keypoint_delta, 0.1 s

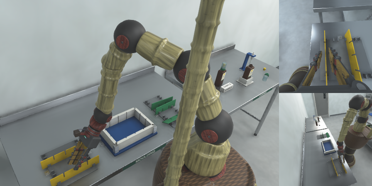R -239 965 734, -44 83 -34, -60 1 80, 27. Base. Camera 1052, 4 59 81, 100 -6 0

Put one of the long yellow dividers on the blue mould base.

R500525500500500501500499501 B500500500
